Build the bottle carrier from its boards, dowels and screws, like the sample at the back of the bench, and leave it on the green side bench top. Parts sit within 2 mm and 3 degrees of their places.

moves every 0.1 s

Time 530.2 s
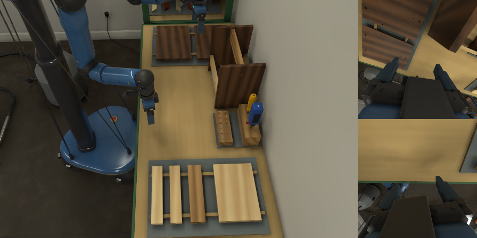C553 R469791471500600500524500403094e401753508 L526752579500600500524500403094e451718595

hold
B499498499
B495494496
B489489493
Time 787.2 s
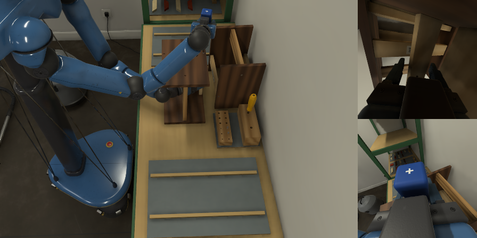C553 R532712534520535592598500479046e459740466 L534788527587499550450500587066e416772538

R501479489496502497500 L495499499500499500500
R504485479493504496500 L491498497
R509496467491506494500 L487500493499499501500
R513508457489508493500 L483501489499498501500
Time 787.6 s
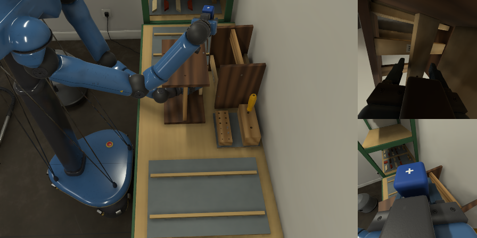C553 R535706525528542586596492472046e462737464 L531788526586500551449501586066e414772538

R516519452489509493500 L477501485
R518525450490510495500 L471500482
R518529452493510497500 L465500479501499500500
R519531456496510498500 L462500477501500500500
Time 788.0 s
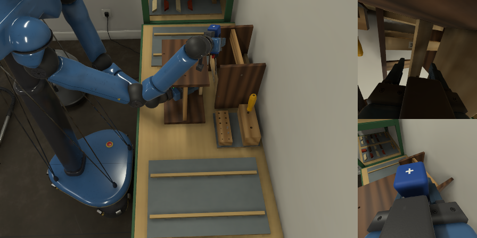C553 R543716504544551575590480461046e460742455 L519788518585501552448500585066e408774538

R520534459499510499500 L462500477500503500500
R521536461501511500500 L465500478500507500500
R522539464504512501500 L468500478500513500500
R522540466506512501500 L470500479500519500500
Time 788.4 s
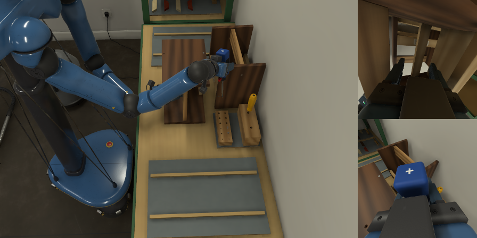C553 R552732487555549567582481447046e454749448 L503788508591501542458500591066e397778542

R521540466508514501500 L470500482500524499500
R520539467509515501500 L470499486500527499500
R519540467510516500500 L469499489500527500500
R518539467510517500500 L468500491500526500500
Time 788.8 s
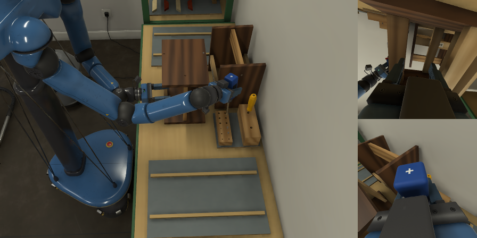C553 R562750472568541560569490428046e447755443 L490788502600501505495500600066e381780560

R514536471509515500500 L469500494500524499500
R510531477508512500500 L471500498500520499500
R506524485505508500500 L477500504500514500500
R503518492502505500500 L483500509500508500500
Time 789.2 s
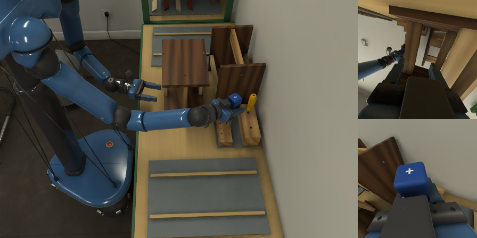C553 R566764462578536552556499417046e443759442 L479789500597501477523500597066e368777574

R501510497501502500500 L491499516500501499500
R499505500 L497500524500495499500
R499502500 L501500530500490500500
L502500533500488500500
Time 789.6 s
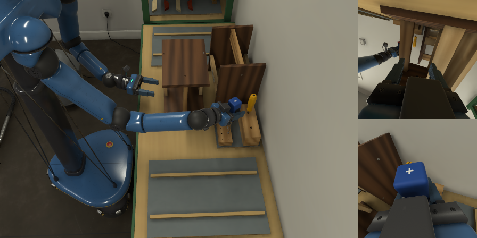C553 R567768460579535550553500415046e442760442 L476788510598501480520500598066e363775578

L502500532500488500500
L502500527500490500500
L502499519500493500500
L501499512500495500500
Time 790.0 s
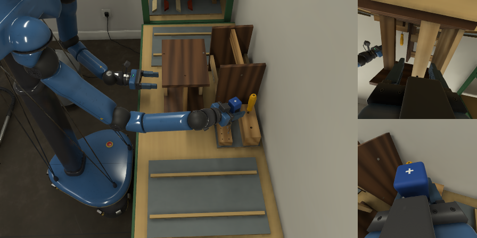C553 R567768460579535550553500415046e442760442 L477788522600501495505500600066e360774579

L500500505
hold
hold
hold
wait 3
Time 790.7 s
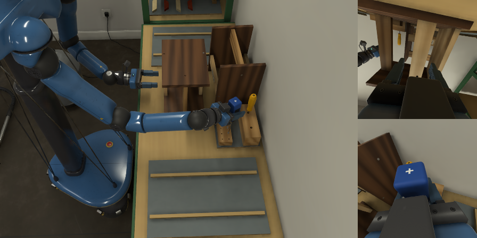C553 R567768460579535550553500416046e442760442 L477789523600501497503500600066e360774579

L502499501500499500500
R499500500 L505499501500498500500
R499502500500501500500 L509500501500497500500
R500503501 L513500501500497500500
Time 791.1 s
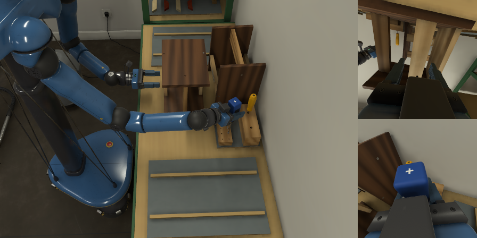C553 R567769460580535550553500415046e442760442 L479789524600501499501500600066e362775577

R500503501 L517499502500497500500
R499502500 L519499502500497500500
R499502500 L516500501
R499502500 L513500501500499500500
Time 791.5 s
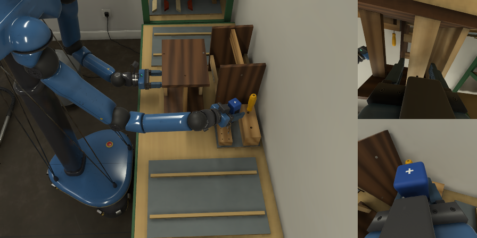C553 R567771461580535549553500415046e441760442 L488789524600501503497500600066e366777571

R499503500 L509500501
R499503500 L505499500
R500503500499500501500 L502499500
hold
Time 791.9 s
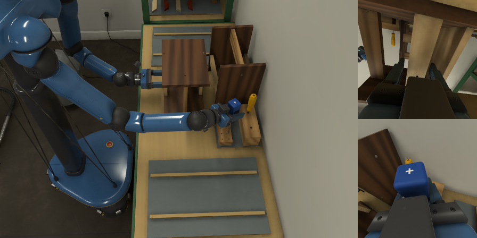C553 R567771461580535549553499415046e441760442 L490788524600501504496500600066e367777569

hold
hold
R499501500
R499498500
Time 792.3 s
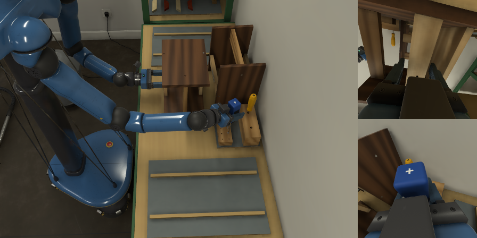C553 R567771461579536549553499415046e441760442 L490788524600501504496500600066e367777569

R500492500 L500500500
R500484500
R500476500
R498471502500499499500
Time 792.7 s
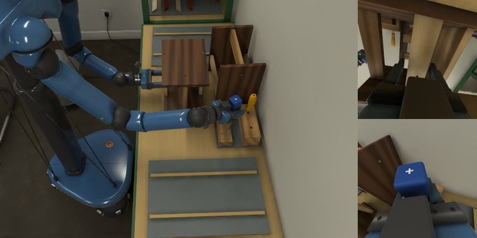C553 R567764461579536549553500415046e442760442 L490788524600501504496500600066e367777569

R495465508499498497500
R492461514497497495500
R487458521496495493500
R483455527494493491500
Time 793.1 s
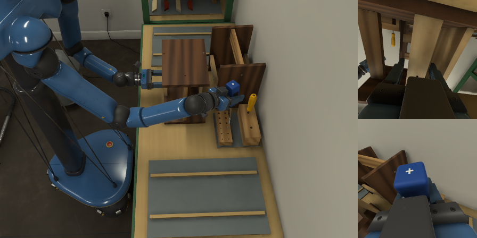C553 R563747468579532552557491419046e443760443 L490788524600501504496500600066e367777569

R479454530492492489500
R477454530491492489500
R475454529490493490500
R474454528490494491500
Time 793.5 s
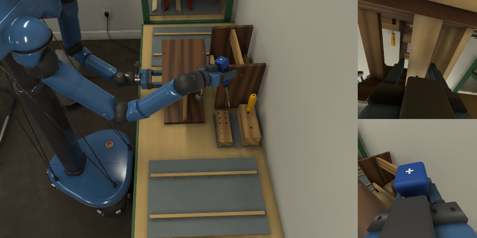C553 R554730479578528556562473427046e443760448 L490788524600501504496500600066e367777569

R472455526490495492500
R470456526490496493500
R468457526491498495500
R467460526493500498500
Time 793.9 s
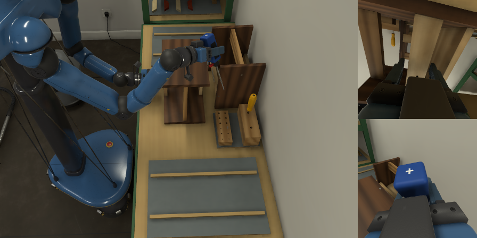C553 R539709492578528556562455436046e446757454 L490788524600501504496500600066e367777569

R465464527496501500500
R462468529499501503500
R459475532503501506500
R458481535507501508500
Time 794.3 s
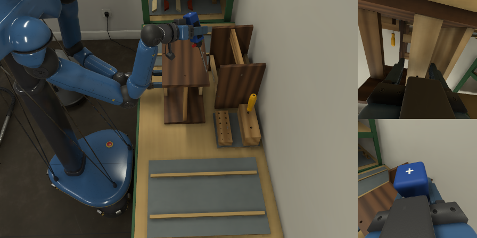C553 R524697503578532554563457435046e449752464 L490788524600501504496500600066e367777569

R456488537510500510500
R455493538512499512500
R455498538513498513500
R457502536513497513500
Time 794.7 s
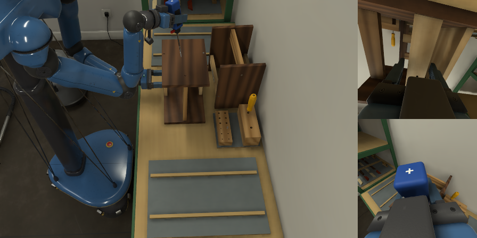C553 R505694520572534561569480430046e446752476 L490788524600501504496500600066e367777569

R464507530511497512500
R472511523508497509500
R482513514505498506500
R491513507503499503500
